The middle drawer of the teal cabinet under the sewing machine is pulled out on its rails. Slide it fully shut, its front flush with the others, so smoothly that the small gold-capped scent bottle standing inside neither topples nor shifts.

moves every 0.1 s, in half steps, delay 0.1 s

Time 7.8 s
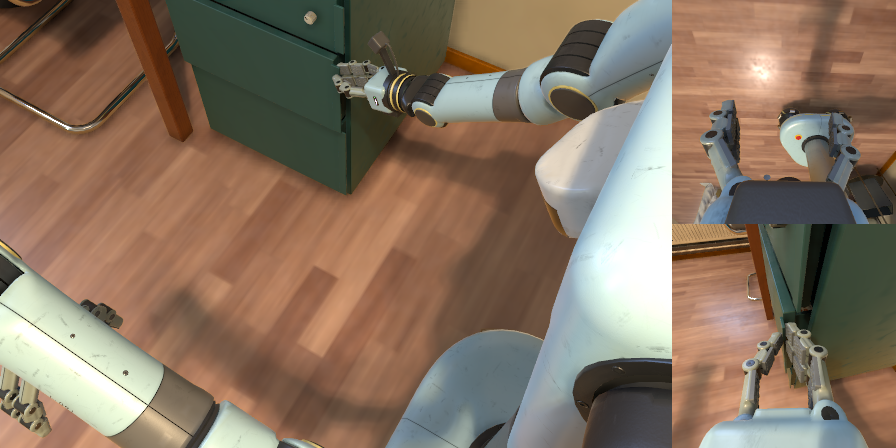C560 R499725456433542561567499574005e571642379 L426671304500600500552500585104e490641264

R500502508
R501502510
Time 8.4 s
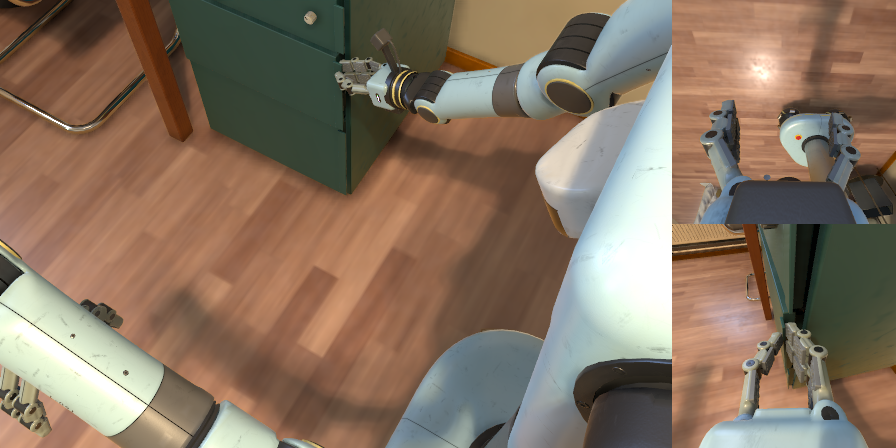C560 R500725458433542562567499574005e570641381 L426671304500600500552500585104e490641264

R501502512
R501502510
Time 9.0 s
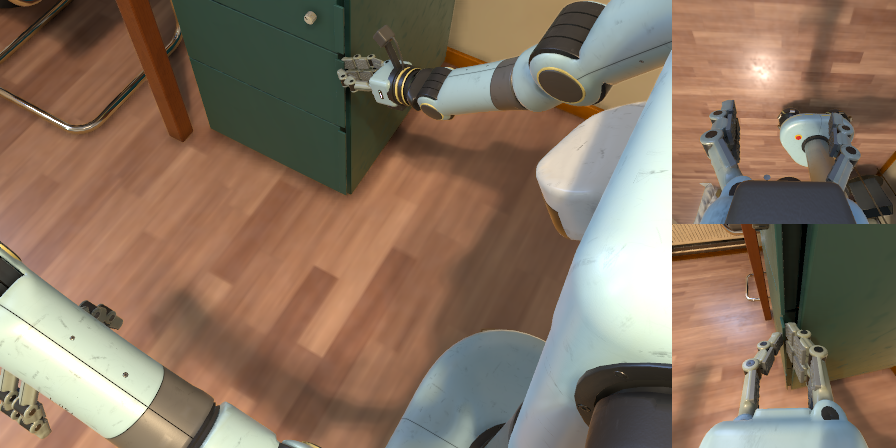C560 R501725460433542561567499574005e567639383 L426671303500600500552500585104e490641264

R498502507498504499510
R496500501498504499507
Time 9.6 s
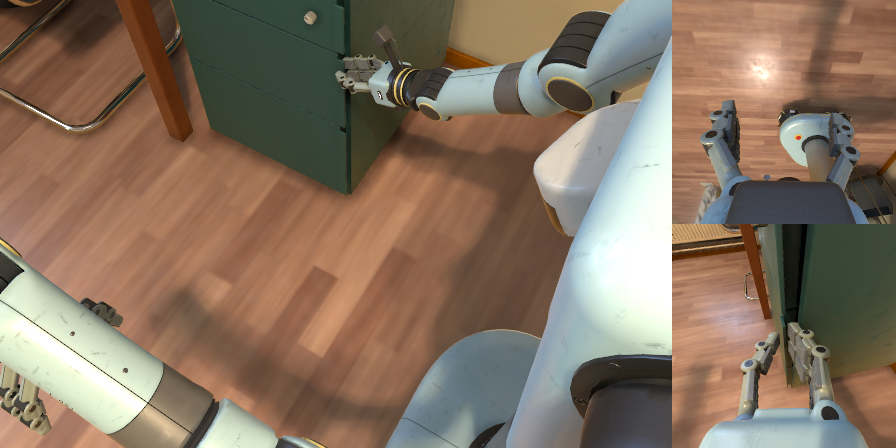C560 R501725459434543562568500573013e572642381 L426671304500600500552500585104e490641264

R551488460498498501540
R552476458499496502540
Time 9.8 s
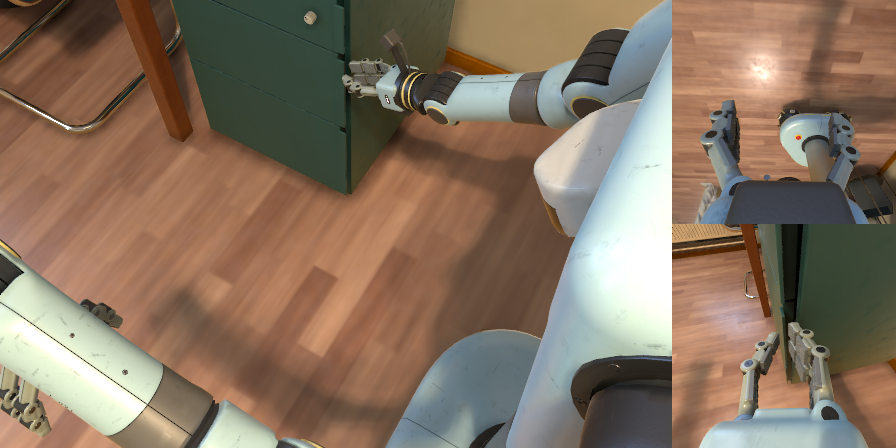C560 R505725456434543562568500573015e580645376 L426671304500600500552500585104e490641264

R549472461499496502540
R538476466499496502540
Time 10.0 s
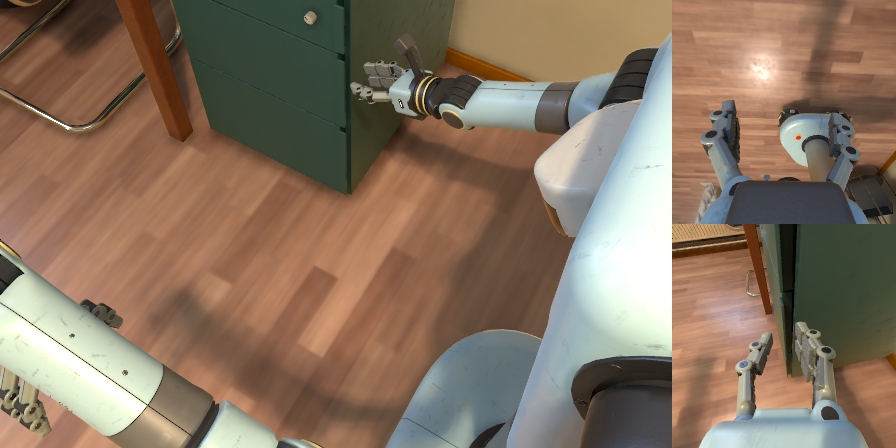C560 R510723451433543560567500574038e591647371 L426671304500600500552500585104e490641264

R525482478499496502540
R515488487498498501538
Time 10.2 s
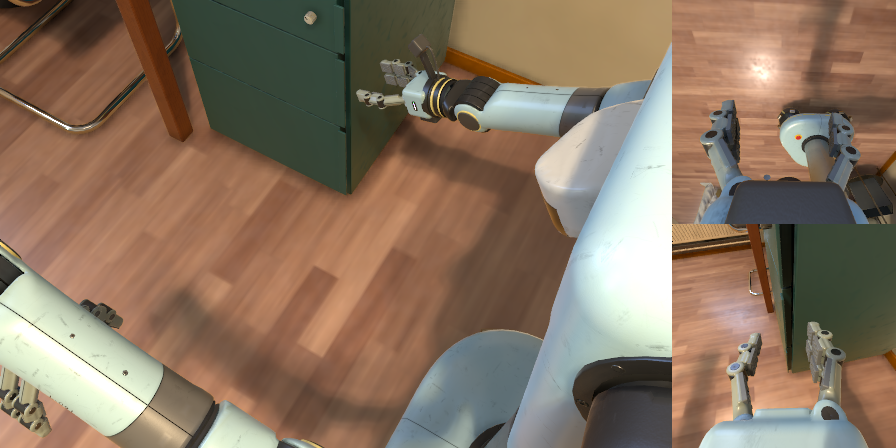C560 R514721448432543559566501575059e599648368 L426671304500600500552500585104e490641264

R507494494
hold
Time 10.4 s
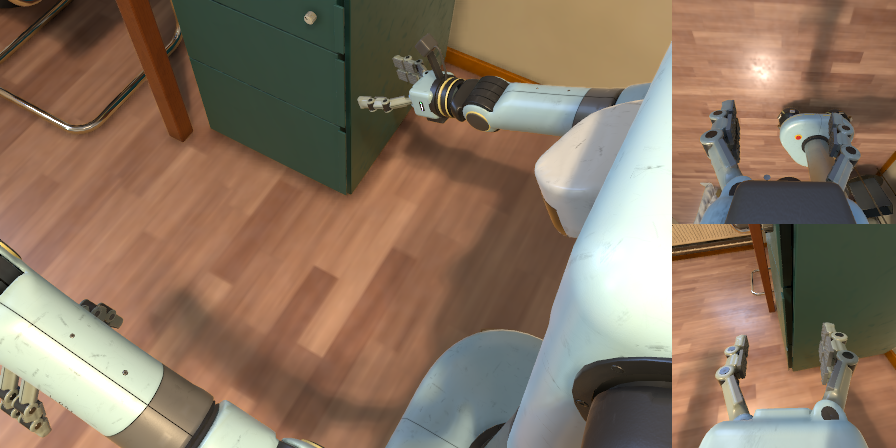C560 R516719446431543558565502576087e602647368 L426671304500600500552500585104e490641264

hold
hold
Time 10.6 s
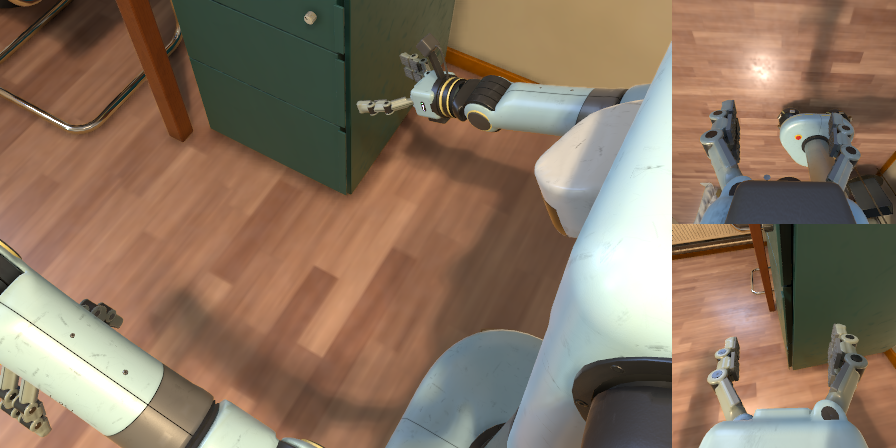C560 R516719446432544558565502576103e603647367 L426671304500600500552500585104e490641264

hold
hold
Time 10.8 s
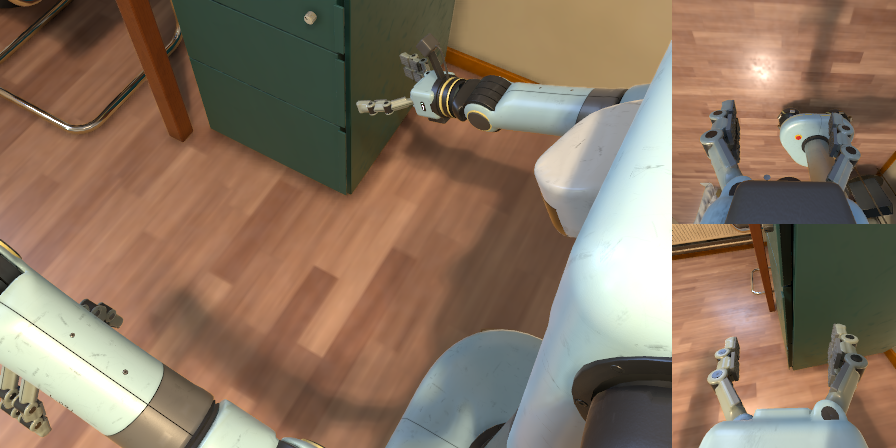C560 R516719446431544558565502576104e603647367 L426671304500600500552500585104e490641264

hold
hold
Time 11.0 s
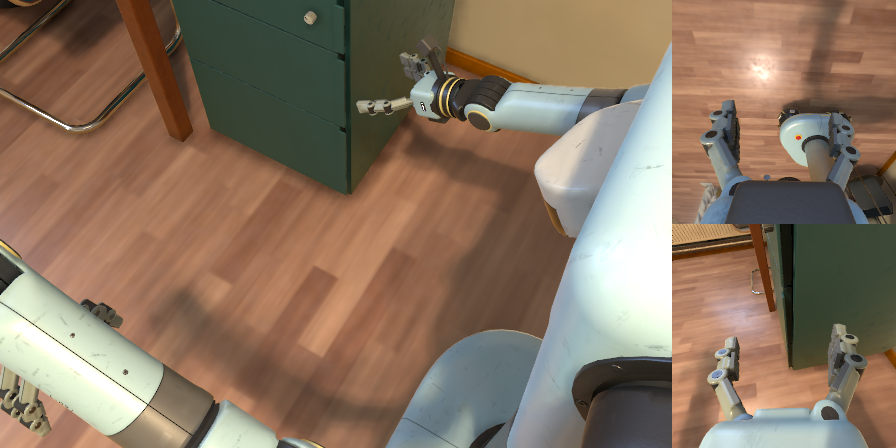C560 R516719446431544558565502576104e603647367 L426671304500600500552500585104e490641264

hold
hold
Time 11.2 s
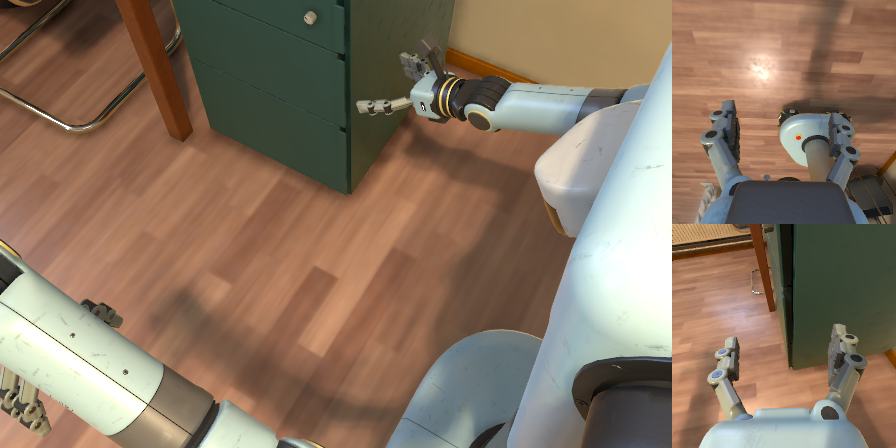C560 R516719446431544558565502576104e602647367 L426671304500600500552500585104e490641264

done
